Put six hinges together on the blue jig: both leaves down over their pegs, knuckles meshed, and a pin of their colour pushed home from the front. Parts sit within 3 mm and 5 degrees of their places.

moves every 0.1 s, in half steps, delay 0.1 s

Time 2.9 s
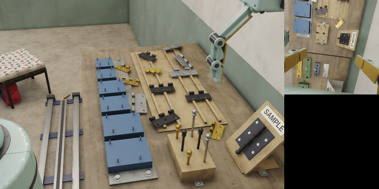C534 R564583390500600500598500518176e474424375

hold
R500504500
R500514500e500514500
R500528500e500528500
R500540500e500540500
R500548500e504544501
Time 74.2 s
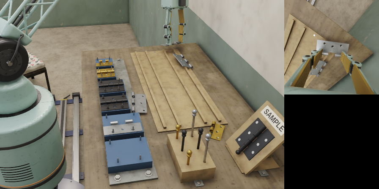C534 R543649601505598478579509560075e471500549

R467488382505554493500
R468494384503562493500
R470498387503566493500
R471498388503566493500
R471500388503564493500
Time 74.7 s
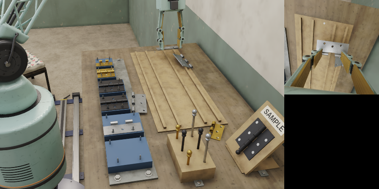C534 R534645568504599483599497510075e464479525

R471500389503564493500
R469498389503566493500
R469498389502564494500
R471498389502564494500
R472500390502564494500
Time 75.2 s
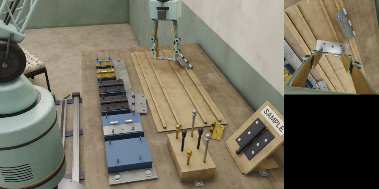C534 R526645542504599487590491458075e460471511

R471498388502566494500
R470498387502566494500
R471498388502566494500
R471500389501564496500
R471500389501564496500
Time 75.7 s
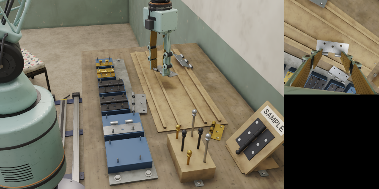C534 R518645512503600491549491413075e455463493

R469498389500564496500
R471498388500564496500
R471500388501566498500
R471500388501566498500
R471498388499564497500
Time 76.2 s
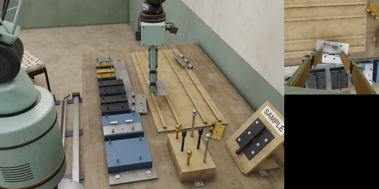C534 R510645483502600494491495401075e451458475

R471498388498564499500
R471498389500564500500
R472500390500564500500
R470500391498564499500
R472500392497562501500
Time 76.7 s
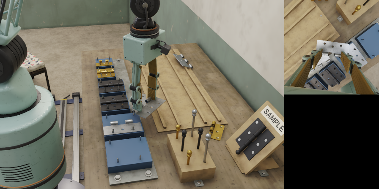C534 R502645454501600499437500423075e447455458

R474498393497562501500
R474500391499558502500
R472500392497552503500
R471502394497542503500
R473506399495530502500
